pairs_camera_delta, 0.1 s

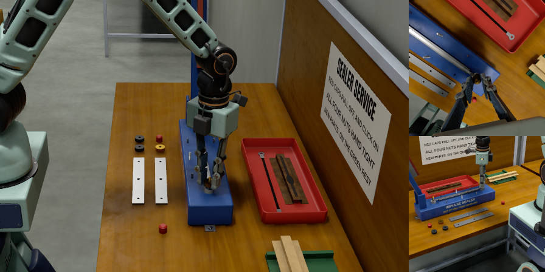R 11 91 1332, -4 88 47, 84 28 -46, 23. Base. Camera 806, 4 -88 -47

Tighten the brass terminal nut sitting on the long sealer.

position x=+2 y=+0 z=+1 rotation rx=-1.2 ry=+24.0 rz=+12.3 grip=-23
